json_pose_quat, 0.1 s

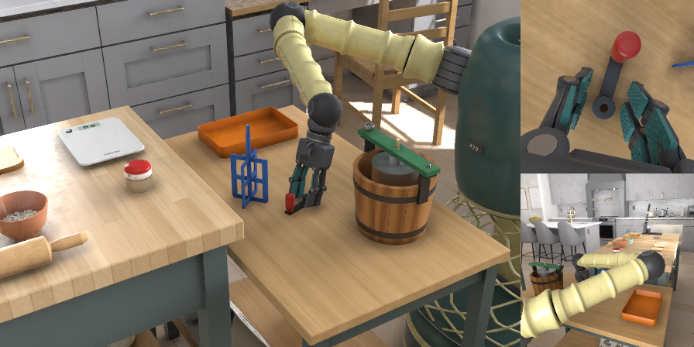R 669 -116 26, 30 8 -95, 26 -96 0, 47. Camera 1530 1201 1010, -42 -76 -50, -87 50 -2
{"arm": {"position": [0.669, -0.116, 0.026], "rotation": [0.021, -0.978, -0.132, -0.159], "gripper": 0.047}}

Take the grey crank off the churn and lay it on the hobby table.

{"arm": {"gripper": 0.046}}
